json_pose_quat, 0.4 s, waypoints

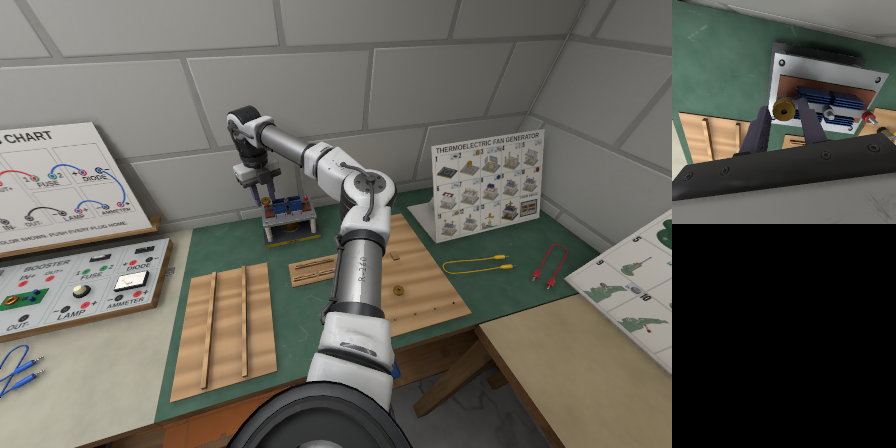R 859 107 139, 0 -1 -100, 50 -87 0, 35. Base. Camera 252 -12 589, 72 -11 -69, -15 -99 0
{"arm": {"position": [0.859, 0.107, 0.139], "rotation": [0.002, 0.966, 0.258, -0.002], "gripper": 0.035}, "base": [0.000, 0.000, 0.000]}

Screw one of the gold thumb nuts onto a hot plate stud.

{"arm": {"rotation": [0.003, 0.967, 0.256, -0.002], "gripper": 0.021}}
